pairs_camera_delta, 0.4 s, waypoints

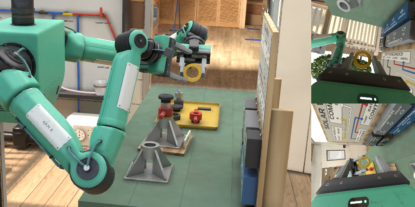R 89 -115 1560, 75 24 62, -16 97 -18, 78. L 118 -99 1661, -9 70 -71, 100 6 -7, 57. Camera 1559, 3 -96 -28

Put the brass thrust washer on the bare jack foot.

R: position x=+6 y=+0 z=+14 rotation rx=+3.1 ry=+2.3 rz=+2.5 | L: position x=+2 y=-5 z=-8 rotation rx=-2.9 ry=-3.2 rz=+2.8 grip=-12
